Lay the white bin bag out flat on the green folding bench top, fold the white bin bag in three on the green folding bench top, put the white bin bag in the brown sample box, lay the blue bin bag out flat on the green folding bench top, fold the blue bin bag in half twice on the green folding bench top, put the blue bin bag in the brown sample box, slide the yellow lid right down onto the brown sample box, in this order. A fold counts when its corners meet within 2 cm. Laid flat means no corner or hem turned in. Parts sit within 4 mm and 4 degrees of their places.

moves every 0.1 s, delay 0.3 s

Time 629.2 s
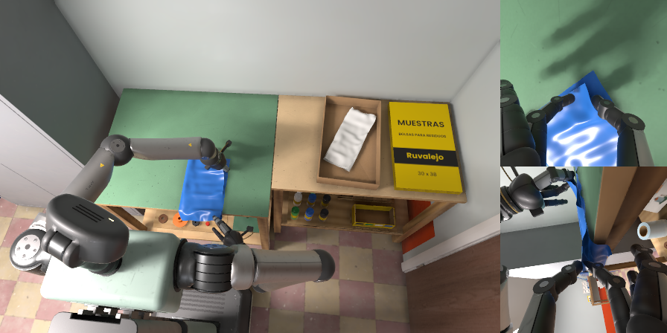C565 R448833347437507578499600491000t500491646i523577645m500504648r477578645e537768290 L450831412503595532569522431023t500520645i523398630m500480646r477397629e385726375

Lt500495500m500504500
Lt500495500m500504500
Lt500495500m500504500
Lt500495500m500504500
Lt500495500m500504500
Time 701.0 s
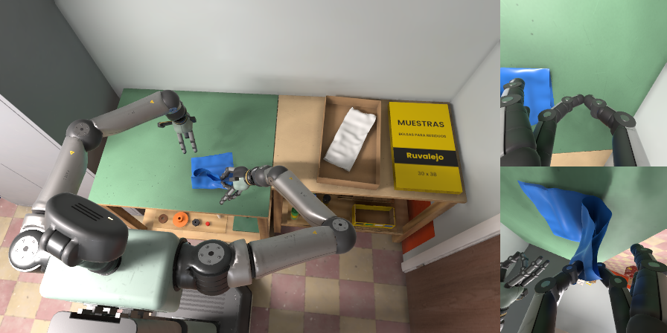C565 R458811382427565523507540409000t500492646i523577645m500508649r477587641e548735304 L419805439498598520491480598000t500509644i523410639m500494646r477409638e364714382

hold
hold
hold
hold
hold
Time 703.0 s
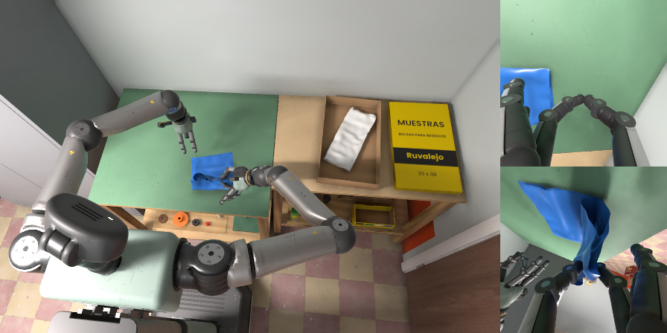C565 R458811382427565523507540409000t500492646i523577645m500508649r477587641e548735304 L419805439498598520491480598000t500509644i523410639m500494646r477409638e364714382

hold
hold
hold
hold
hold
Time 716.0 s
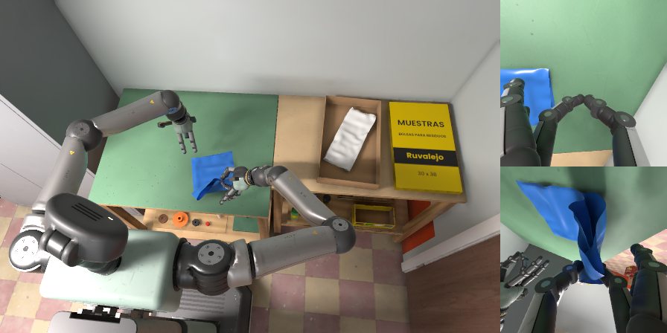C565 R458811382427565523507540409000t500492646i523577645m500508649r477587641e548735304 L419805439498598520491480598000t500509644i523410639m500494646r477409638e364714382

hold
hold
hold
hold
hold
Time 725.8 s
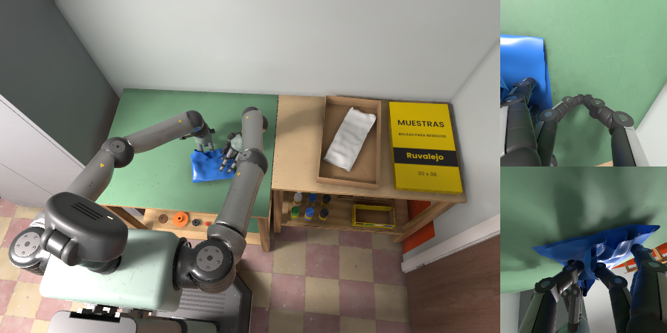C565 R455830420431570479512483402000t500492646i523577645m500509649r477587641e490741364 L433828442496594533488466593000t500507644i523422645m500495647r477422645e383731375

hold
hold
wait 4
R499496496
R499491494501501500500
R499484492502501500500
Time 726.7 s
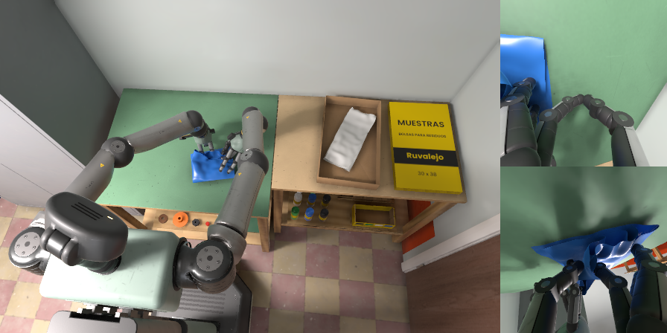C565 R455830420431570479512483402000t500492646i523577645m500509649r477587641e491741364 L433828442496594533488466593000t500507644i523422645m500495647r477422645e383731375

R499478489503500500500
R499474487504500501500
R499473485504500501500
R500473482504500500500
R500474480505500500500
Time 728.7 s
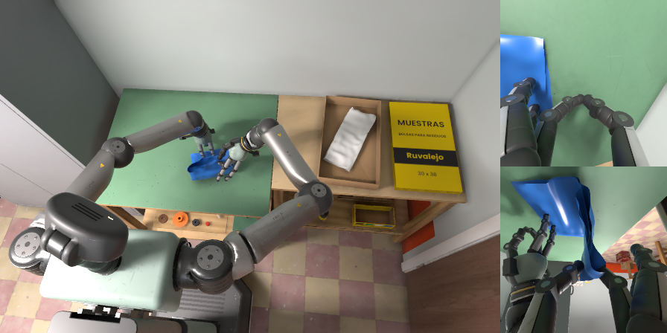C565 R456799399429570497511506401000t500492646i523577645m500509649r477587641e535734332 L433828442496594533488466593000t500507644i523422645m500495647r477422645e383731375

R497505513497500499500
R497507514497500499500
R497507515497500499500
R498508514496500499500
R498508513496500500500
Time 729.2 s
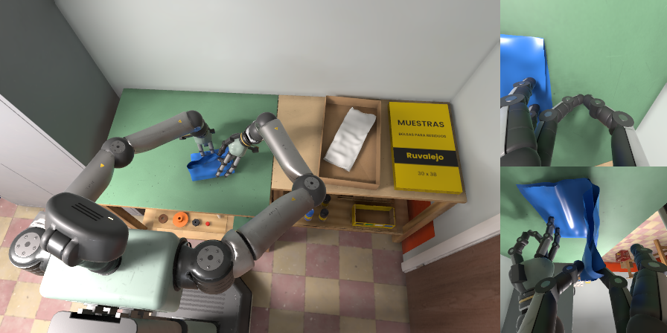C565 R455802405429571494511503401000t500492646i523577645m500509649r477587641e531734338 L433828442496594533488466593000t500507644i523422645m500495647r477422645e383731375

R497510512497500500500
R497511512497500499500
R497511512496500499500
R497511511496500499500
R497512509497501499500
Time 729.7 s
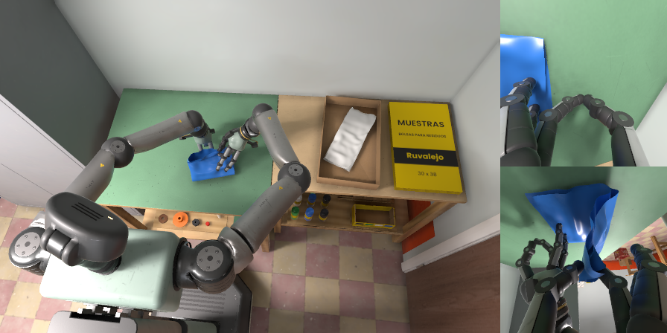C565 R455807413430570489512496401000t500492646i523577645m500509649r477587641e521734348 L433828442496594533488466593000t500507644i523422645m500495647r477422645e383731375

R498512508497501499500
R498512507e471501517
R497511507498500500500e472500515
R498512505497500500500e469502515
R498512506498500499500e467505514
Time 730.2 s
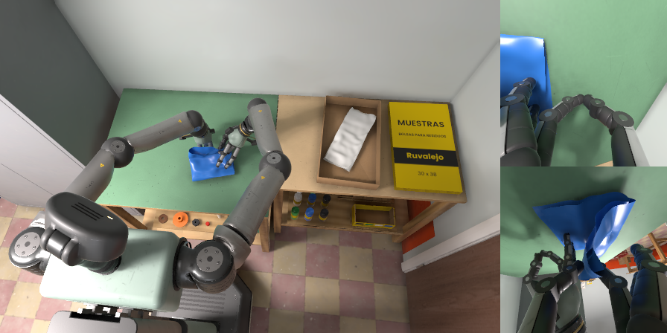C565 R454815419431570484511489401000t500492646i523577645m500509649r477587641e507734358 L434828442496594533488466593000t500507644i523422645m500495647r477422645e383731375

R498512505498500499500e469507511
R498511503e472510508
R498510502e477511505
R498510501e483511503
R498510501499501500500e485512501
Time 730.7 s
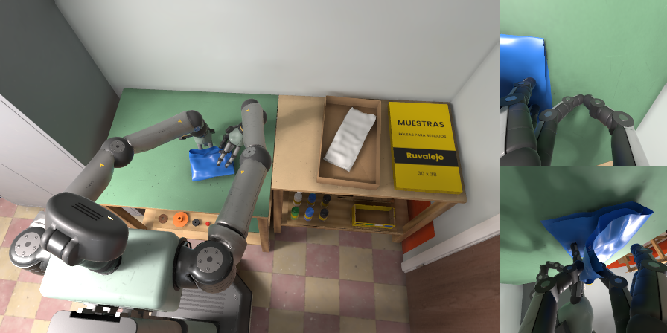C565 R453822423431570481511484402000t500492646i523577645m500509649r477587641e493736364 L433828442496594533488466593000t500507644i523422645m500495647r477422645e383731375

R499509501
R498508500
R498507500500500499500
R499505499
R499503498500500500500
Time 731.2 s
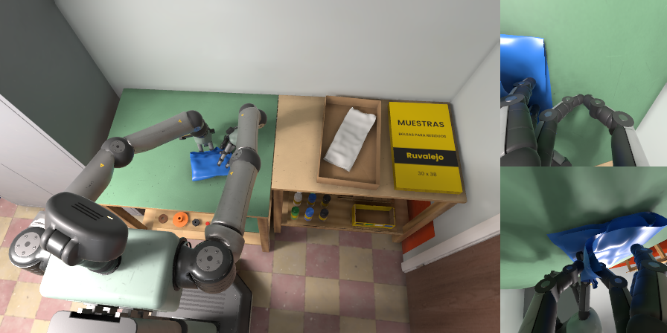C565 R453827425431570480511483402000t500492646i523577645m500509649r477587641e484741365 L433828442496594533488466593000t500507644i523422645m500495647r477422645e383731375

hold
hold
R498498498500500500500
hold
hold
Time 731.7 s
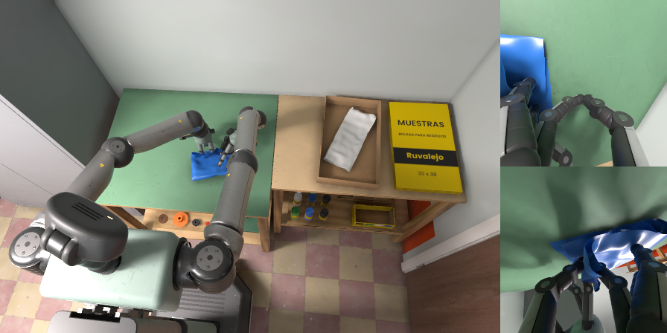C565 R453830426431570480511483402000t500492646i523577645m500509649r477587641e482744365 L433828442496594533488466593000t500507644i523422645m500495647r477422645e383731375

hold
hold
R499498499499500500500
R499498500497500500500
R498497501497500500500
R498497501497501499500
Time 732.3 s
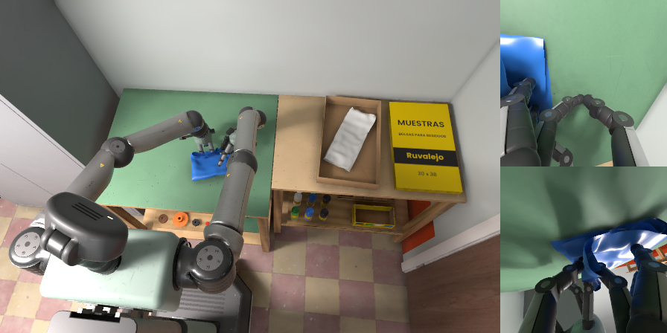C565 R453830426431569480511482402000t500492646i523577645m500509649r477587641e482744365 L433828442496594533488466593000t500507644i523422645m500495647r477422645e383731375

R498497501497501499500
R499497500498500500500
R499498498499500500500
R499498497
hold
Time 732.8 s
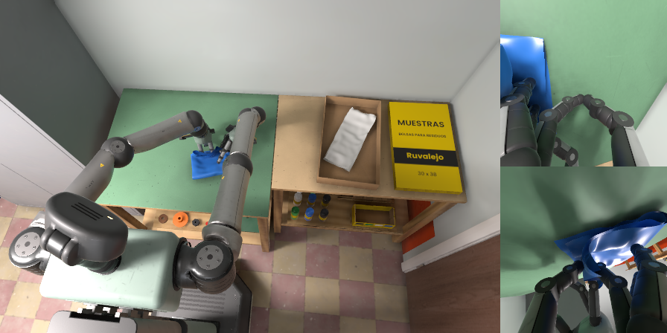C565 R453829428432569475511476403000t500492646i523577645m500509649r477587641e478748365 L433828442496594533488466593000t500507644i523422645m500495647r477422645e383731375

hold
hold
hold
R498497496
hold
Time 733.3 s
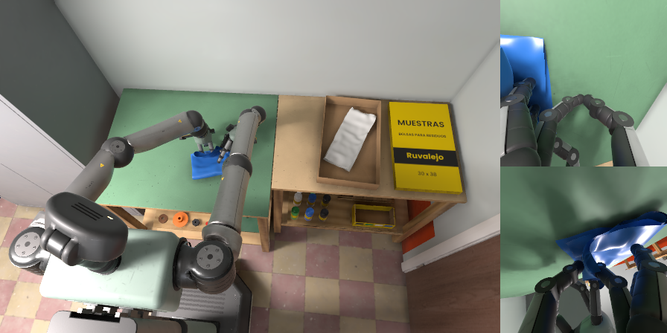C565 R453829428432569475511476404000t500492646i523577645m500509649r477587641e477749364 L433828442496594533488466593000t500507644i523422645m500495647r477422645e383731375

hold
hold
hold
hold
hold
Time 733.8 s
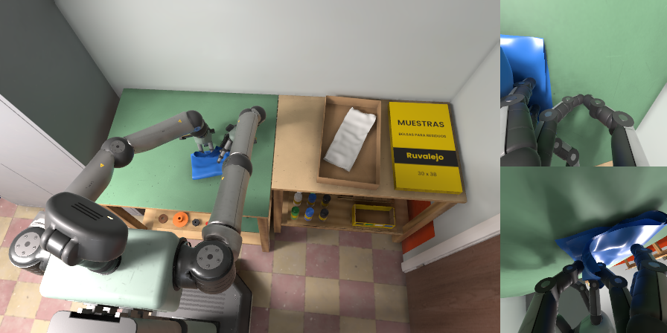C565 R453829428432569475511476404000t500492646i523577645m500509649r477587641e477749365 L433828442496594533488466593000t500507644i523422645m500495647r477422645e383731375

R499493494e507491502
R499490491e513482504
R500495492e509491501
R499504494e501505498
R498504496
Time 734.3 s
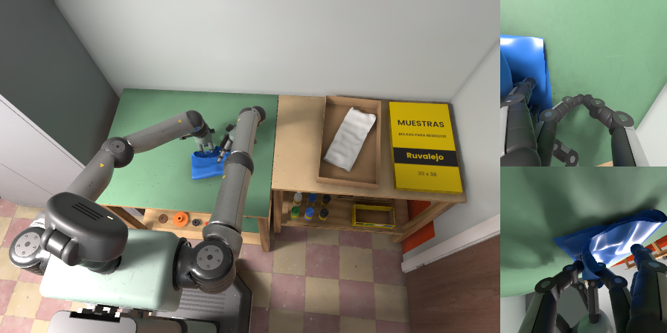C565 R453828427432569475511476404000t500492646i523577645m500509649r477587641e479747365 L433828442496594533488467593000t500507644i523422645m500495647r477422645e383731375

hold
hold
hold
hold
R499499497
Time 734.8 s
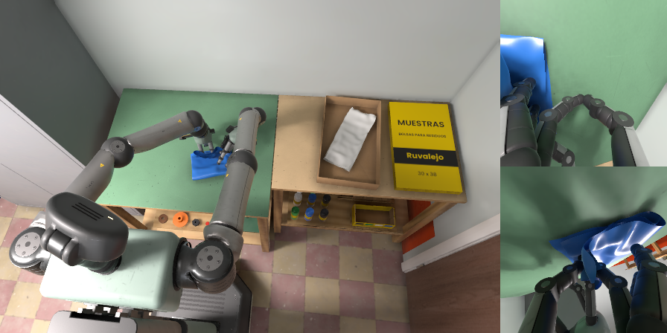C565 R453829426432569475511476404000t500492646i523577645m500509649r477587641e482744365 L433828442496594533488466593000t500507644i523422645m500495647r477422645e383731375

hold
hold
hold
hold
hold
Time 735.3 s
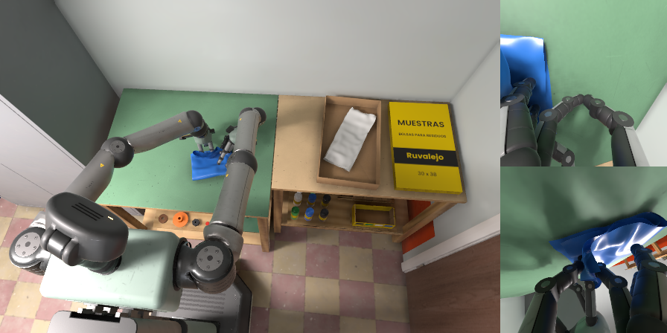C565 R453829426432569475511476404000t500492646i523577645m500509649r477587641e482744365 L433828442496594533488466593000t500507644i523422645m500495647r477422645e383731375

hold
hold
hold
hold
hold
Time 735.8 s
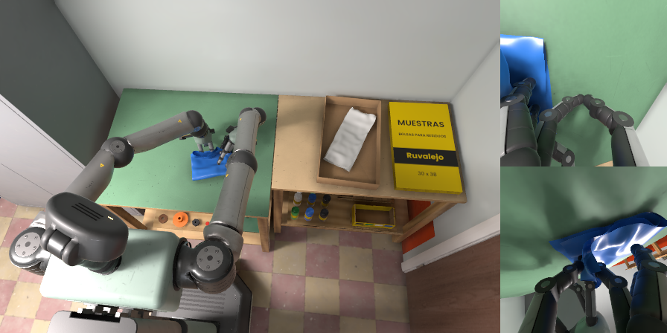C565 R453829426432569475511476404000t500492646i523577645m500509649r477587641e481744365 L433828442496594533488466593000t500507644i523422645m500495647r477422645e383731375

hold
hold
hold
hold
hold
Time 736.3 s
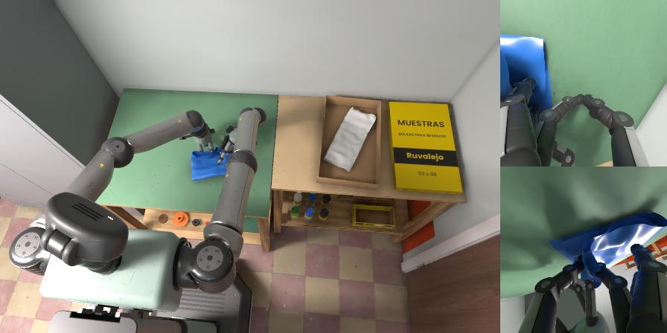C565 R453829426432569475511476404000t500492646i523577645m500509649r477587641e482744365 L433828442496594533488466593000t500507644i523422645m500495647r477422645e383731375

hold
hold
hold
hold
hold
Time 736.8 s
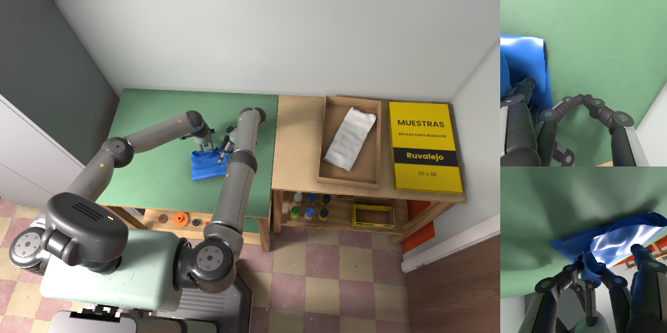C565 R453829426432569475511476404000t500492646i523577645m500509649r477587641e482744365 L433828442496594533488466593000t500507644i523422645m500495647r477422645e383731375

hold
hold
hold
hold
hold
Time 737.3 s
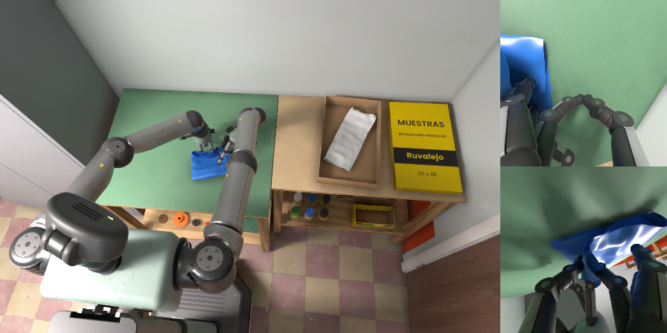C565 R453829426432569475511476404000t500492646i523577645m500509649r477587641e482744365 L433828442496594533488466593000t500507644i523422645m500495647r477422645e383731375

hold
hold
hold
hold
hold
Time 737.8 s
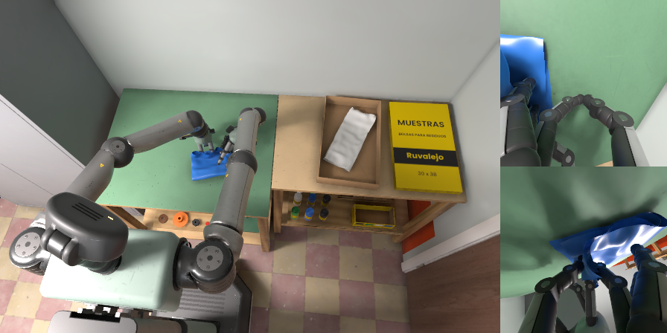C565 R453829426432569475511476404000t500492646i523577645m500509649r477587641e482744365 L433828442496594533488466593000t500507644i523422645m500495647r477422645e383731375

hold
hold
hold
hold
hold
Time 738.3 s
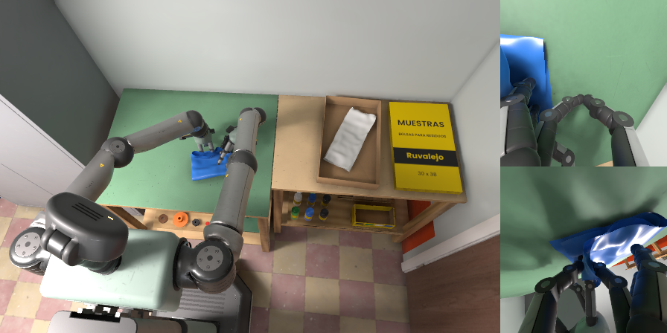C565 R453829426432569475511476404000t500492646i523577645m500509649r477587641e482744365 L433828442496594533488466593000t500507644i523422645m500495647r477422645e383731375

hold
hold
hold
hold
hold
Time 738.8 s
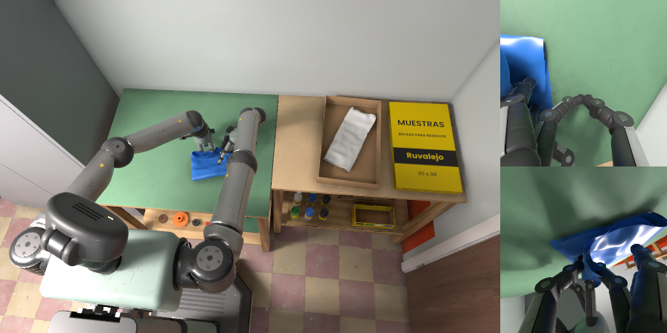C565 R453829426432569475511476404000t500492646i523577645m500509649r477587641e482744365 L433828442496594533488466593000t500507644i523422645m500495647r477422645e383731375

hold
hold
hold
hold
L499497495
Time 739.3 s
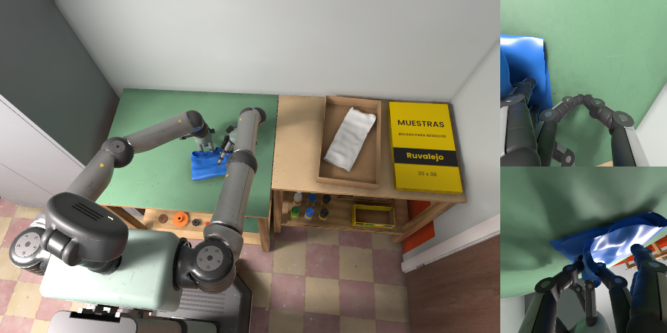C565 R453829426432569475511476404000t500492646i523577645m500509649r477587641e482744365 L433828442496594533488466593000t500507644i523422645m500495647r477422645e383731375

L499495491
L500493490
L500493492500501500500e500494501
L498495497
L497497502
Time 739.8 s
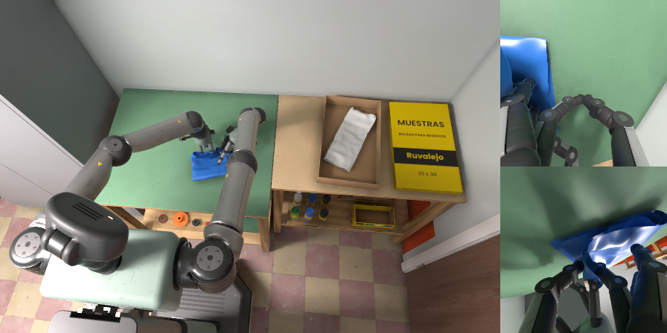C565 R453829426432569475511476404000t500492646i523577645m500509649r477587641e482744365 L434827441496594533488466593000t500507644i523422645m500495647r477422645e382730376

L495498508
L494497513
L492496516
L490494517
L488491518
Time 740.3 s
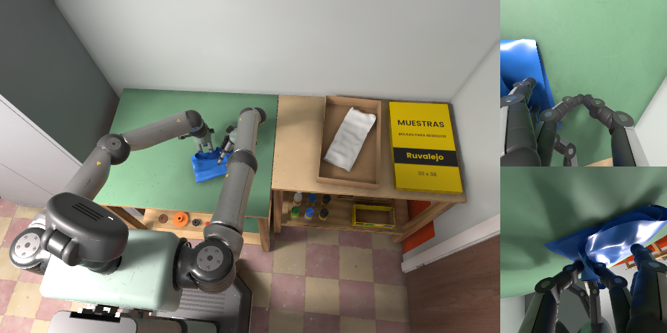C565 R453829426432569475511476404000t500492646i523577645m500509649r477587641e482744365 L433825442496594533489466593000t500507644i523422645m500495647r477422645e381728376

L486487516
L484483513
L483480511t500494498i500503502m500510496r500503501
L483480509t500498499i500498499m500505498r500498499
L485483507i500493497m500505498r500493497
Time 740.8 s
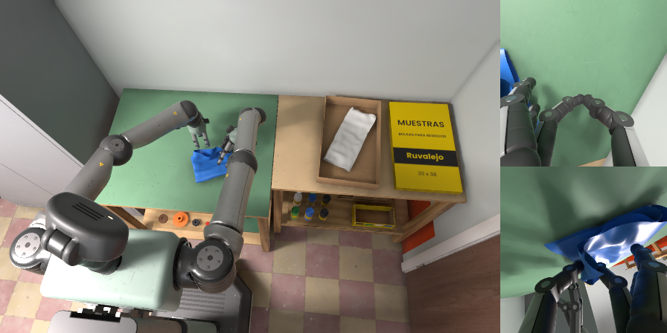C565 R453829426432569475511476404000t500492646i523577645m500509649r477587641e482744365 L427821452496594533489466594000t500507644i523422645m500495647r477422645e383729375

L489487504t500498499i500490495m500505498r500490495
L492492501t500498499i500491495r500491495
L496496499i500494496r500493496
Li500496497m500504498
Li500497498r500497498
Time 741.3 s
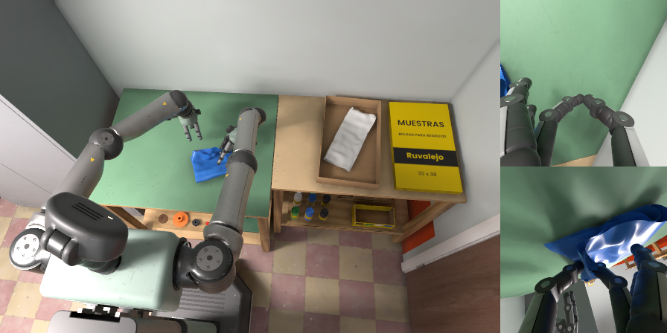C565 R453829426432569475511476404000t500492646i523577645m500509649r477587641e482744365 L421812457496594533489466593000t500508645i523416642m500494647r477416642e378723378

Li500498499
L498499498
hold
Lt500498499
hold
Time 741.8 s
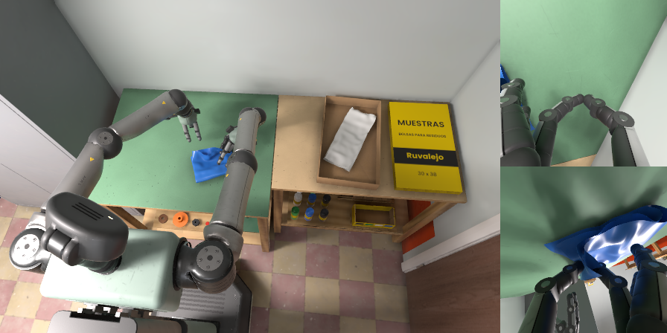C565 R453829426432569475511476404000t500492646i523577645m500509649r477587641e482744365 L420812457496594533489466594000t500508645i523410638m500494647r477410639e377722378

hold
hold
hold
hold
Lt500499499
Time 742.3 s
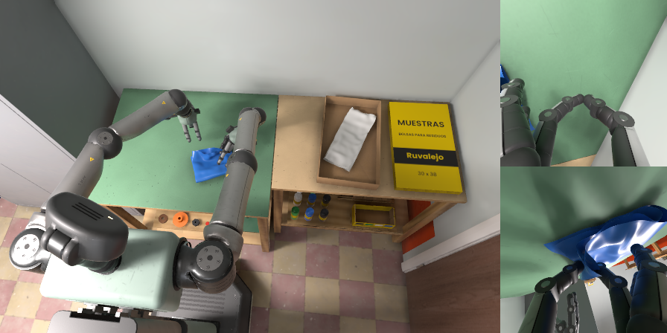C565 R453829426432569475511476404000t500492646i523577645m500509649r477587641e482744365 L420812457496594533489466593000t500508645i523410638m500494647r477410638e377722378

hold
hold
hold
Lt500498499
hold
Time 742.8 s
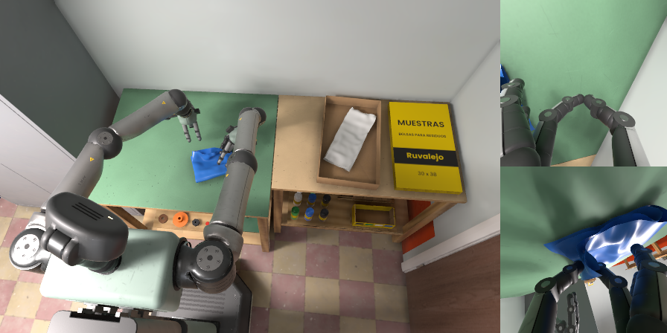C565 R453829426432569475511476404000t500492646i523577645m500509649r477587641e482744365 L420812457496594533489466593000t500509644i523410638m500494647r477410638e377722378

hold
hold
hold
hold
hold
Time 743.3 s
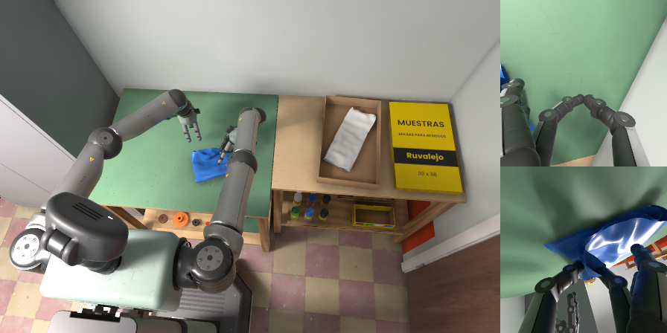C565 R453829426432569475511476404000t500492646i523577645m500509649r477587641e482744365 L420812457496594533489466593000t500509644i523410638m500494647r477410638e377722378

hold
hold
hold
hold
hold
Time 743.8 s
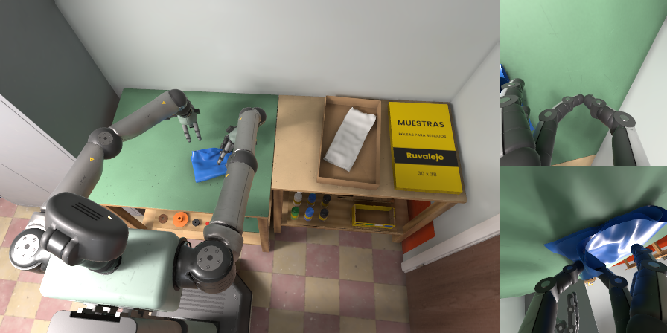C565 R453829426432569475511476404000t500492646i523577645m500509649r477587641e482744365 L420812457496594533489466593000t500509644i523410638m500494647r477410638e377722378

hold
hold
hold
hold
hold
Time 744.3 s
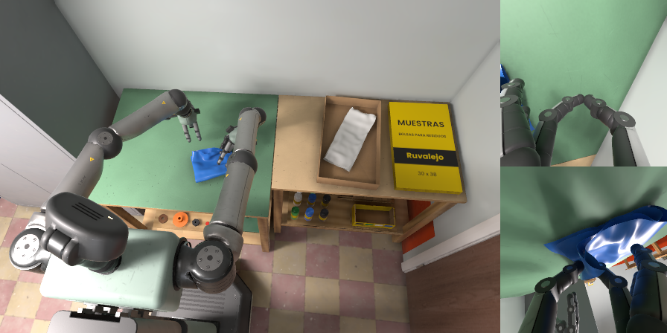C565 R453829426432569475511476404000t500492646i523577645m500509649r477587641e482744365 L420812457496594533489466593000t500509644i523410638m500494647r477410638e377722378

Rt500510495i500502499m500481491r500503498
Rt500501497i500511494m500492494r500508494
Rt500490499i500518490m500506497r500514489
Rt500486499i500522485m500512497
Rt500485500i500515490m500515499r500510492
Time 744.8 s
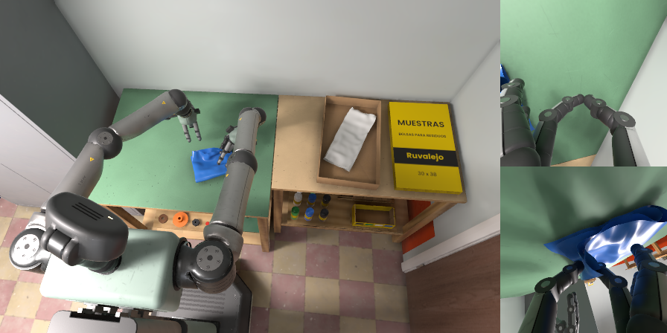C565 R453829426432569475511476404000t500492646i523578645m500509649r477587641e482744365 L420812457496594533489466593000t500509644i523410638m500494647r477410638e377722378

Rt500491500i500509493m500510500
Rt500496500m500504500r500506495
Rr500504496
Rr500504496
hold
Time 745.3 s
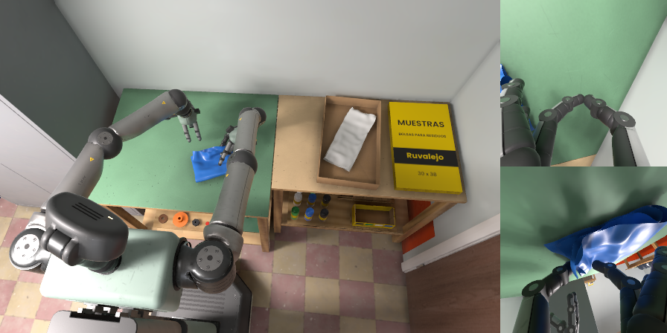C565 R453829426432569475511476404026t500478645i523602630m500521646r477598633e482744365 L420812457496594533489466593000t500509644i523410638m500494647r477410638e377722378

hold
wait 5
R498498499502500500500
R497499503504500500500
R497498506505500500500 Lm500503498
R497496508507500501500
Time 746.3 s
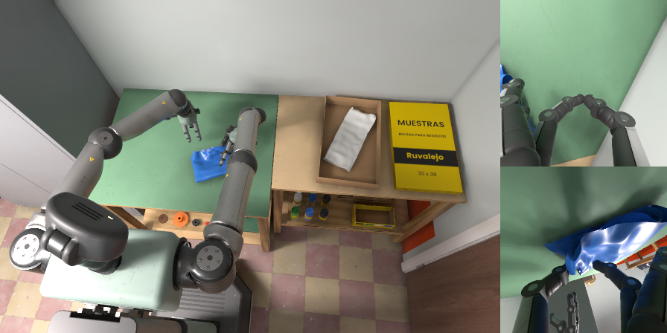C565 R453829426432569475511476404026t500477645i523603629m500521646r477603629e482744365 L420812457496594533489466593000t500509644i523410638m500494647r477410638e377722378

R497491508508500501500
R497485505508500501500
R499479500507501500500t500496500m500504500
R504474494506501498500
R511471488505500495500
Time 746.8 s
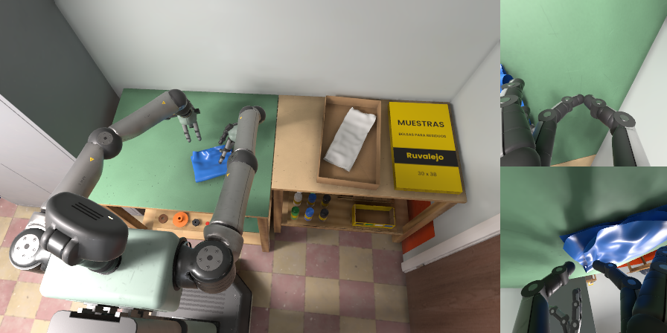C565 R452829431431570481511485402026t500477645i523603629m500521646r477603629e482743365 L420812457496594533489466594000t500509644i523410638m500494646r477410638e377722378

R519474482504500491500
R526475477503501488500
R531477473502501487500
R531478472502501486500
R528481475502501486500
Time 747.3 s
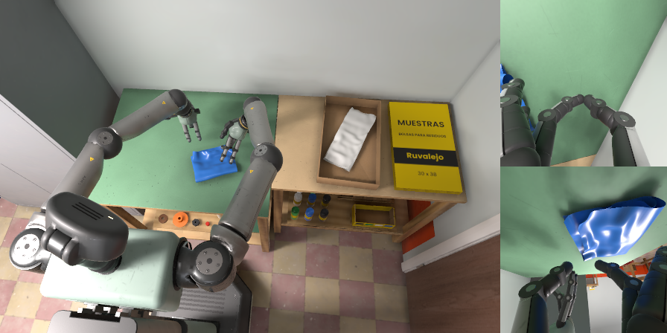C565 R457815429436576492510497401033t500474645i523603629m500525646r477603629e504728360 L420812457496594533489466594000t500509644i523410638m500494646r477410638e377722378

R523484480501501489500
R515490486500501493500
R509494491500500495500
hold
hold
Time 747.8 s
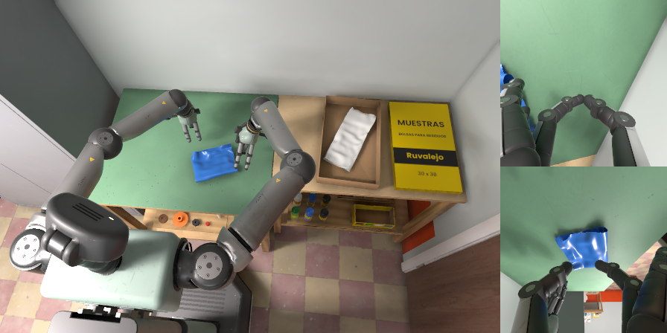C565 R473806417454589497507500400034t500474645i523603629m500525646r477603629e523716347 L420812457496594533489466593000t500509644i523410638m500494646r477410638e377722378

hold
hold
hold
hold
R499500500
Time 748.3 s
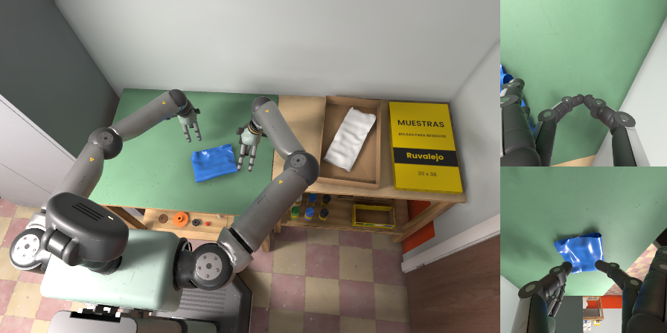C565 R477804414459591497507500400034t500474645i523603629m500525646r477603629e525714346 L420812457496594533489466594000t500509644i523410638m500494646r477410638e377722378

R499500501
hold
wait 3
Le504510498
Le504515498
Lm500504499e504515498
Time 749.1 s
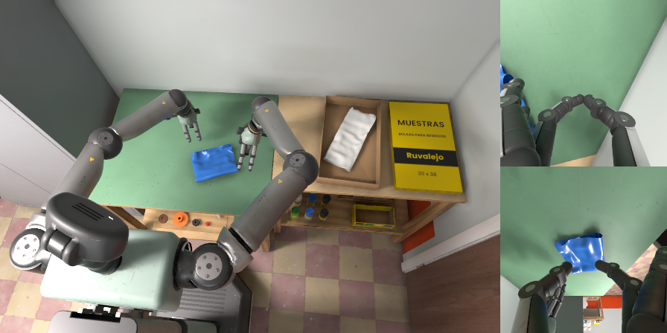C565 R477804415459591497507500400034t500474645i523603629m500525646r477603629e525714346 L420812457496594533489466593000t500509644i523410638m500494646r477410638e377722378

hold
Le502511498
Lm500504498e501514498
L497500497
Le501510498
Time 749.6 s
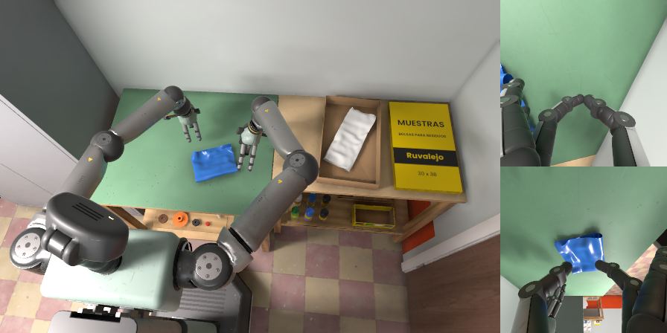C565 R477804415459591497507500400034t500474645i523603629m500525646r477603629e525714346 L420812457496594534489466593000t500509644i523410638m500494647r477410638e377727378

Le500513498
Le500512498
L498499498e500510498
Le499511498
Le498512498
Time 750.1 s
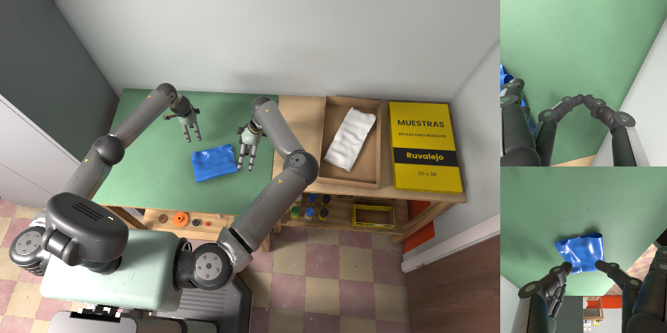C565 R477804415459591497507500400034t500474645i523603629m500525646r477603629e525714346 L420812457496594534489466594000t500509644i523410638m500494646r477410638e374733378

Le498514497
Le498515497
L499500497e499516496
Le499517495
Le500518494
